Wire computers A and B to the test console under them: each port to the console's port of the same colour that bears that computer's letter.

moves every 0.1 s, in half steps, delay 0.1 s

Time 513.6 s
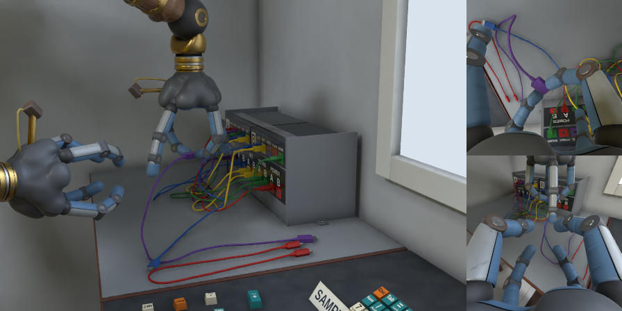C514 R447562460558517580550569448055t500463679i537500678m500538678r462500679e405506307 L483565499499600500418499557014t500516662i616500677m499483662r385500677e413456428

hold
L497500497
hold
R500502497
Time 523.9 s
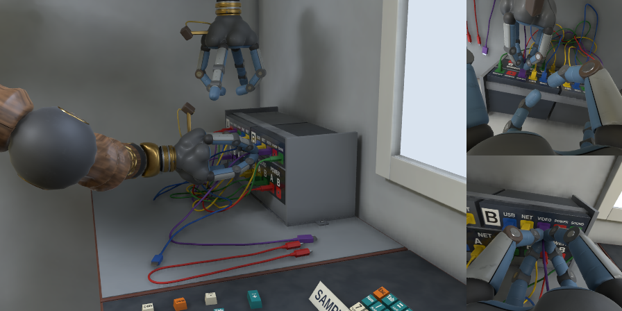C514 R513570527595504530522560423001t500487678i510499676m499507677r490500678e446539403 L503537539500600500402500522024t500522663i646500658m500478662r354500658e440452453

R526498495
R519498493
R510500490
R503500489m501475482r527500480
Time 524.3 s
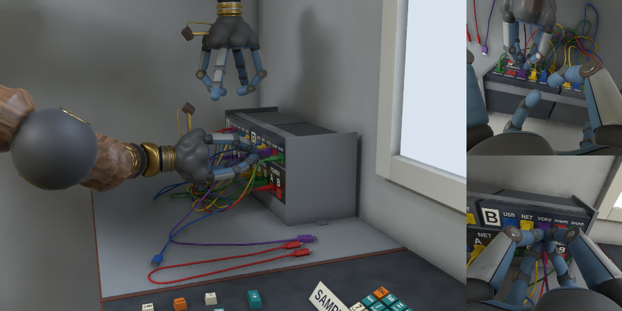C514 R513570527595504530522560423001t500487678i510498677m499507677r490500678e446539403 L503537539500600500402500522024t500522663i646500658m500478662r354500658e440452453

R500498489t500512492i484502489m501484489r518500487
Rt500501497i500502497m501501497r501500496
R499498490t500492501i511502502m501514502r489500501
R497500491501502499500t500491502i513502503m501516503r487500502
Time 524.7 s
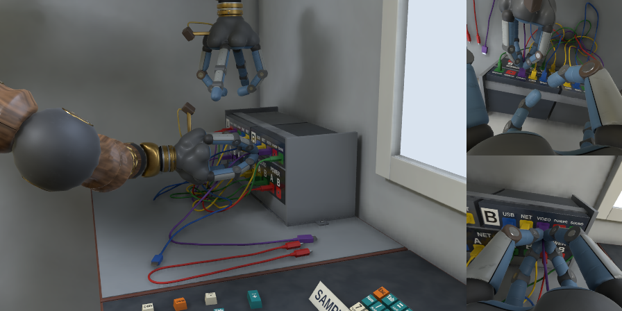C514 R514570526595504530522560423003t500485677i511499676m499508676r489501677e447539402 L503537539500600500402500522024t500522663i646500658m500478662r354500658e440452452

R496500493t500491502r488500502 L497500497
R493500496t500497500i505500501m500506501r494500501
R479500492r498500500
R463502488t500501500
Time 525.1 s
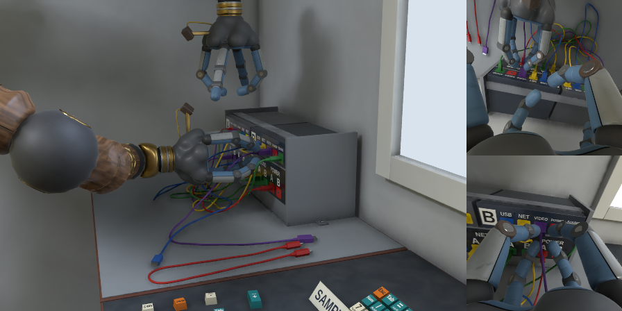C514 R513570525596503529521560423026t500477679i523500679m500523679r477500679e446539401 L503537539500600500402500522024t500522663i646500658m500478662r354500658e439452452

R448500480
R434496475
R414492468
R405488458t500497500i503500500m500503500r497500500
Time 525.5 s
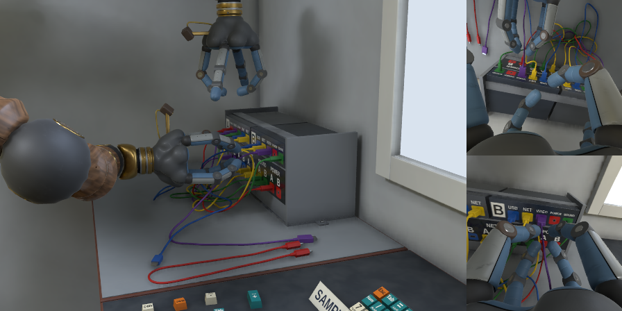C514 R500569521596504529521560423026t500477679i523500679m500523679r477500679e444542398 L503537539500600500402500522024t500522663i646500658m500478662r354500658e439452452

R415488432501502501500t500491500i509500500m500508500r491500500
R436488404504504502500t500486500i514500500m500514500r486500500
R463488383504504502500
R484490374504504502500 L497502494
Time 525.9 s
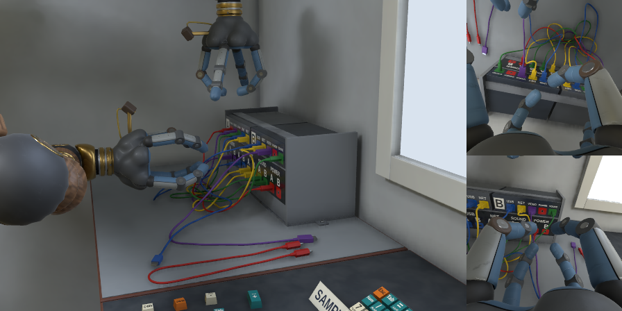C514 R483566505596505529520562424046t500466679i532500678m500532678r468500678e441544386 L503537539500600500402500522024t500522663i646500658m500478662r354500658e439452452

R494490370504504502500 L492506483
R494490370504504502500 L484512469500498500500
R494490370504504502500 L473522448500496500500
R493490371506504503500 L465534429500494500500e477514470
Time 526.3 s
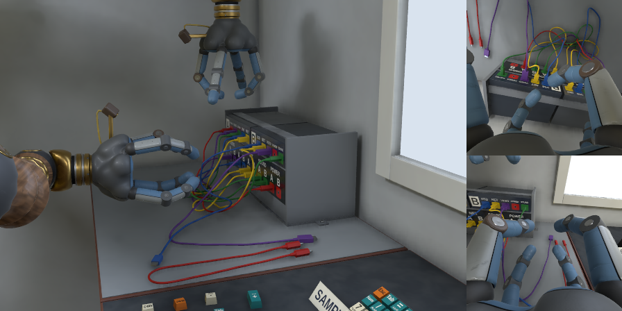C514 R482564477596506527517564425055t500463679i537500679m500537679r463500678e438538360 L501539535500600500402500521024t500522663i646500658m500478662r354500658e438452450

R494490370506504503500 L458544410500494500500e464514460
R494490370504504502500 L451548400500494500500e454520452
R496490371504504502500 L448550397501492501500e447528448
R499490371506504503500 L450552396500492500500e444528451
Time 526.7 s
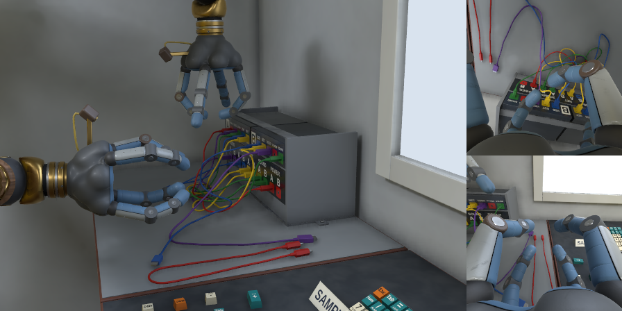C514 R480561449596507526514568428055t500463679i537500679m500537679r463500678e429525335 L491548515500600500401500516024t500522663i646500658m500478662r354500658e425456437

R503490370 L450554396500494500500e442522456
R507490371501504501500 L450554396500494500500e440522461
R513488374501504501500 L450550396499492501500e441522465
R518486374501502501500 L450550396499492501500e438520468
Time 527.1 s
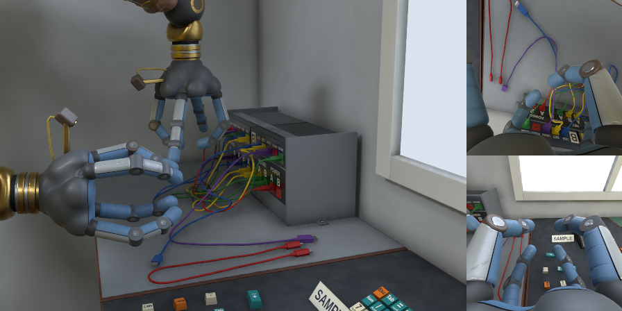C514 R481559422597508524511570429055t500463679i537500679m500537679r463500679e415507313 L481560492500600500401500510024t500522663i646500658m500478662r354500658e407461424

R524488375 L451554397500492500500e436520470
R528488376 L454558403500494500500e445522478
R529488389e420456460 L465568429499496501500
R527490407e396500458 L480576459
